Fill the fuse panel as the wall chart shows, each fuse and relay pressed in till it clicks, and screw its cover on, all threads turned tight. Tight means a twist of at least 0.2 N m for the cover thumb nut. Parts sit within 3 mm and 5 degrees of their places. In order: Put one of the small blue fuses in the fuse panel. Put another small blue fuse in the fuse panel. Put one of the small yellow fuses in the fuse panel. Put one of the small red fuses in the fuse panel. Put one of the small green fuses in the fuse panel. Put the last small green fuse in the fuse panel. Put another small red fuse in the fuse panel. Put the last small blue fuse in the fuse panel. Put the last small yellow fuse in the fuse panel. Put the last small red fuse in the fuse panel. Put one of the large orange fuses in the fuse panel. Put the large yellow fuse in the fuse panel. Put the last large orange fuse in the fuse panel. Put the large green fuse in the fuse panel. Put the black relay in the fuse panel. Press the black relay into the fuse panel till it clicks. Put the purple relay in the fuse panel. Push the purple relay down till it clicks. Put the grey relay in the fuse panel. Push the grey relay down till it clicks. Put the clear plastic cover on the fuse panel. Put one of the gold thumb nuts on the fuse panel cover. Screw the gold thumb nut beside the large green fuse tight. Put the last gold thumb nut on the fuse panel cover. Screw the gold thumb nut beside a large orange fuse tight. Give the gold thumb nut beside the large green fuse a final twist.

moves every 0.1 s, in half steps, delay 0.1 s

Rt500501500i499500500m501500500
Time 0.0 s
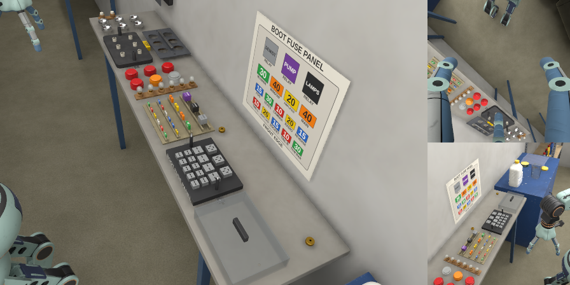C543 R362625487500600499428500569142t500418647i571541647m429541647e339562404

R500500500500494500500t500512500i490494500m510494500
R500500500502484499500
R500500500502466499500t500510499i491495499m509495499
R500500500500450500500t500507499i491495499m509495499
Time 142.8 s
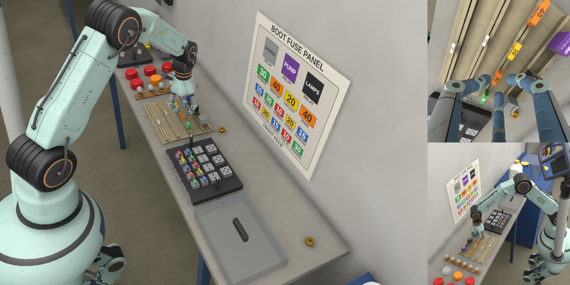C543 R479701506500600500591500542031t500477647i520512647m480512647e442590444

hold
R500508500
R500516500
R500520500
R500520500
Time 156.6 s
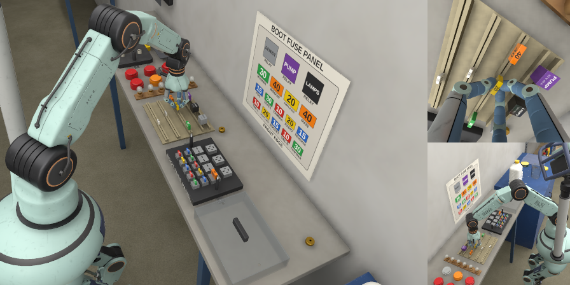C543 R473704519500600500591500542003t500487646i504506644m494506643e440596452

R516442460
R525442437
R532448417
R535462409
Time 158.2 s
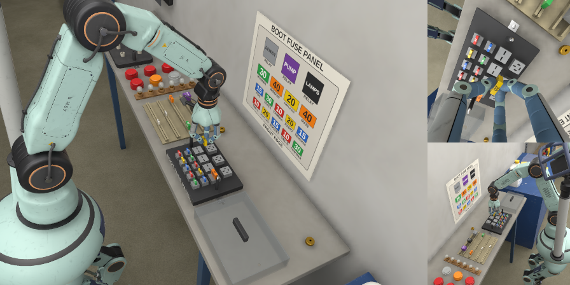C543 R502689447500600501591500542003t500487646i504506644m494506643e442575413

R516544460
R506536482
R502524496
R500514500
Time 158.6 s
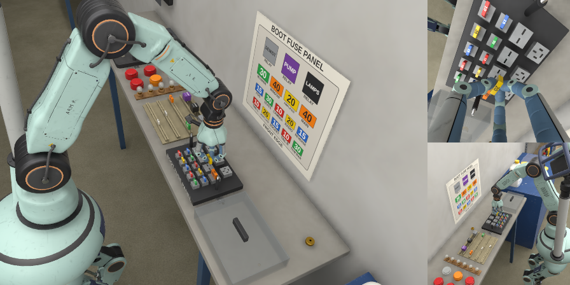C543 R505698439500600500591500542003t500487646i504506644m494506643e447577413

hold
R500502500
hold
hold
R500502503t500530479i470479468m529480471
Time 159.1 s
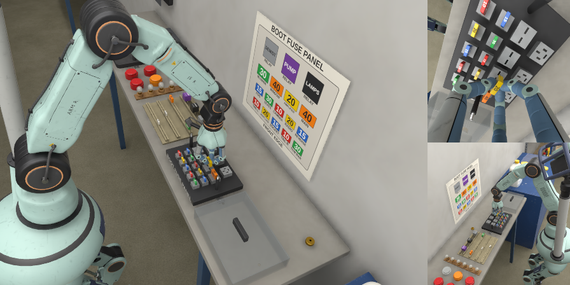C543 R505699439500600500591500542003t500487646i504506644m494506643e447577413

R498504504500498500500t500533476i467478464m532479466
Rt500533475i467477462m532479465
R500502500
R500504500
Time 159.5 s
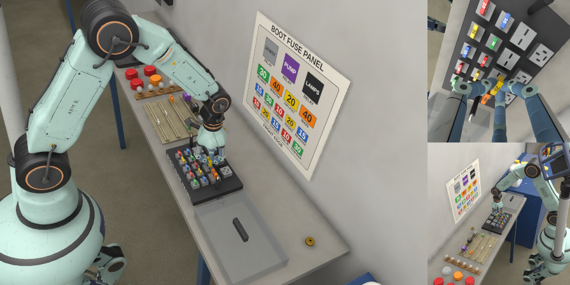C543 R505700440500600500590500543003t500488645i504506644m494506643e447578413

R500504500i467477463
R500506500
R500506500
R499508498t500532476
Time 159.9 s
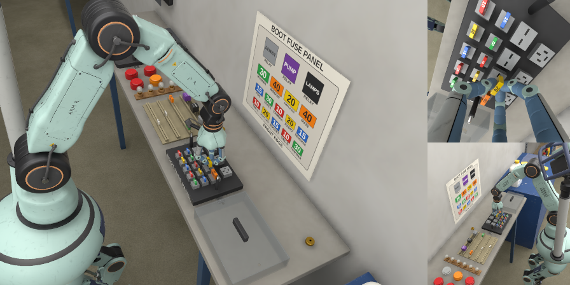C543 R505701440500600500590500543003t500488645i504507644m494507643e448578413

R500508500
R500508500
hold
hold
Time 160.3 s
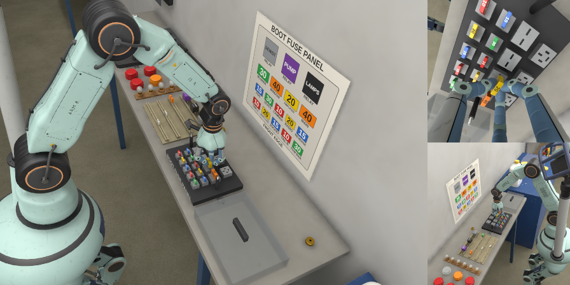C543 R505701439500600500590500543003t500488645i504507644m495507643e448578414

R501508502
R501512502
R500516500
R500520500
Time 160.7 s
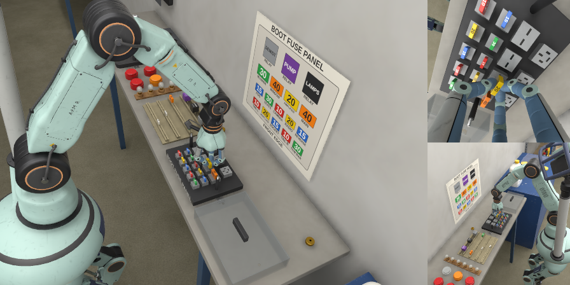C543 R505702439500600500590500543003t500488645i504507644m495507643e449579414

R500522500
R501528502
R501528502
R501522502
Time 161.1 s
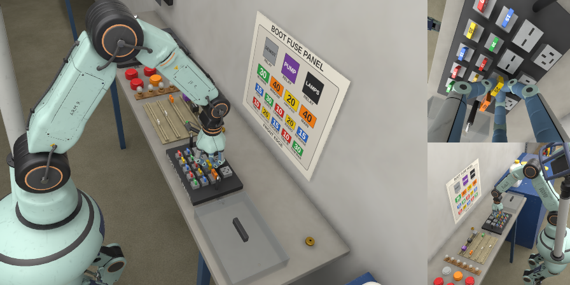C543 R505704439500600500590500543003t500489644i504507644m495507643e450579414

hold
hold
R501516502
R501510502
R501502502
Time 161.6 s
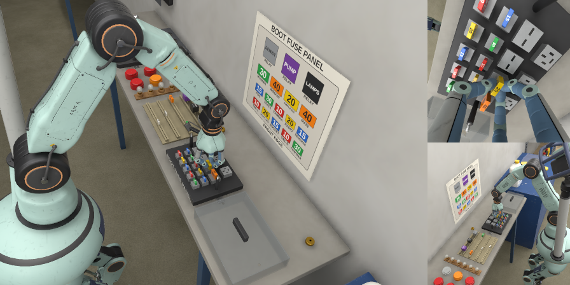C543 R505704439500600500590500543003t500489644i504507644m495507643e450579414

R501496502
R501496502
R501496502
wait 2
Rt500518490i481486484m518487485
R501498502t500501500i499500500m501500500
Rt500498500i502501500m499501500
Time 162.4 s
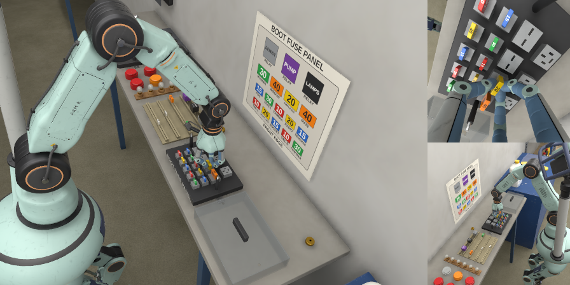C543 R505704439500600500590500543005t500487646i505507644m494507644e449579414

R500496500t500497499i503502500m497502500
R500490500t500492499i510504500m492503500
R498482501t500490500i511504501m490503501
R495470510t500493501i510503501m491503502
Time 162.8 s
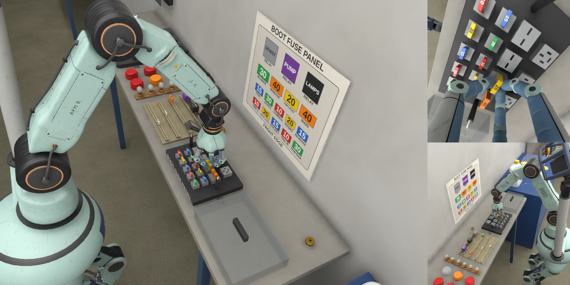C543 R505702440500600500590500543017t500481645i511510645m489509644e448578414

R490462522t500498501i507501501m494502502
R481460548i504500501m496501502
R472464574
R465470591
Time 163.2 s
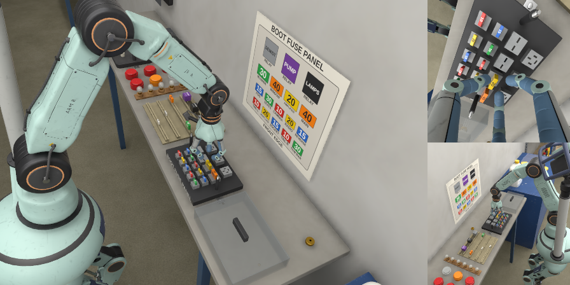C543 R502694447500600500590500543030t500476646i519511646m481512646e443576415

R463478595
R463486595
R462490596
R461494599
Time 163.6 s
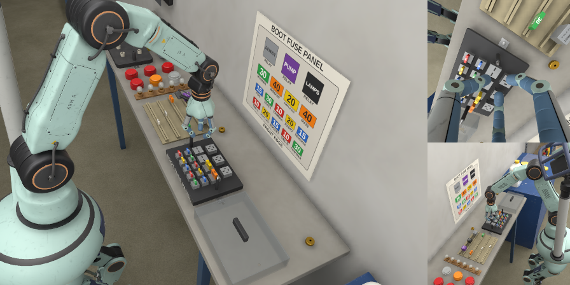C543 R493689467500600499590500543030t500477646i520512646m480512647e440577422

R463498598
R463500598
R462500596
R460502598
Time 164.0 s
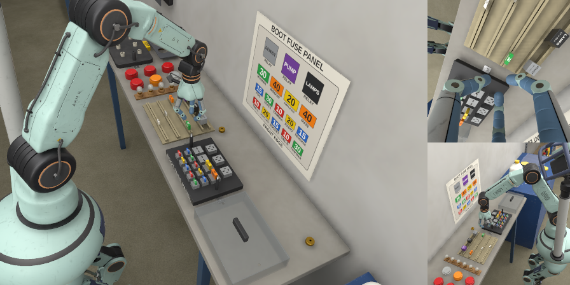C543 R485689488500600499590500543030t500477646i520511646m480512647e439581432

R460504598
R463508598
R464512597503502500500
R463518595
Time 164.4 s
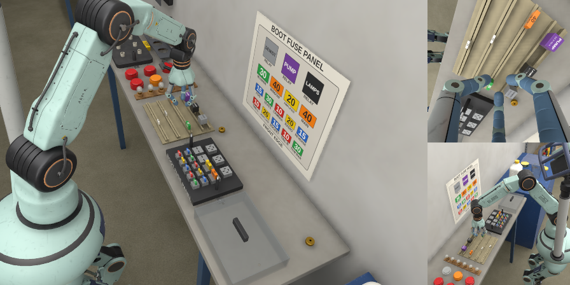C543 R476690509500600499590500543030t500477646i520511646m480512647e438588444

R463522592
R466528583
R474530568
R482532547
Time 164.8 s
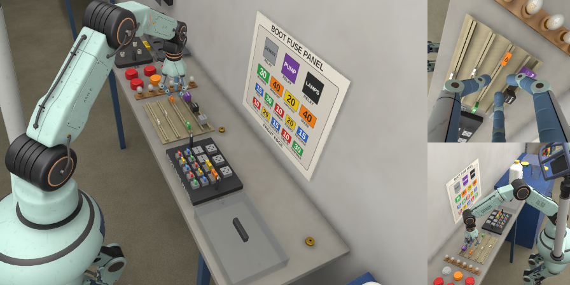C543 R468695528500600499591500542030t500477646i520511646m480512647e437599457

R491530526
R495520510
R498512501
hold
